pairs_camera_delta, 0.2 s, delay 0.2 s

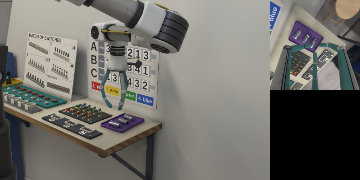R -71 61 1287, -3 96 28, -56 22 -80, 36, tips 0 -24 200, 21 12 200, -21 12 200. Camera 524, 3 -96 -28

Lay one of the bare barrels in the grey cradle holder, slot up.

position x=-2 y=+9 z=+5 rotation rx=+0.3 ry=-0.3 rz=-0.1 grip=+1 thumb thumb_x=+0 thumb_y=+0 thumb_z=+0 index index_x=+0 index_y=+0 index_z=+0 middle middle_x=+0 middle_y=+0 middle_z=+0
